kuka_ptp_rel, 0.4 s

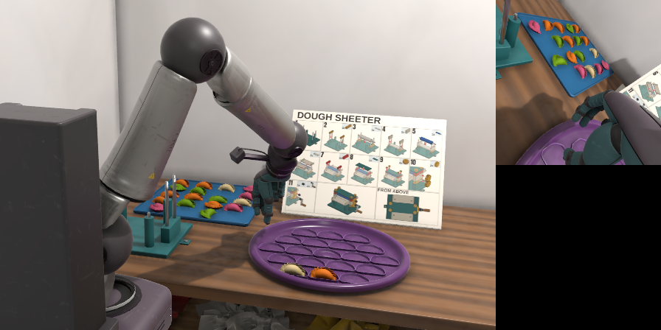R joints 72 27 40 104 25 40 -80, 474 -204 81, 0 0 -100, 90 44 0, 40, tips 15 19 124, 23 74 125, 6 74 125, -10 40 66, -21 39 59. Torso joints 571. Base. Camera -701 -413 547, 94 20 -28, 22 -98 3

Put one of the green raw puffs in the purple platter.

PTP_REL {A1 -9.84, A2 6.28, A3 1.37, A4 -8.11, A5 -6.21, A6 6.47, A7 -1.22}
GRIP(39.9)
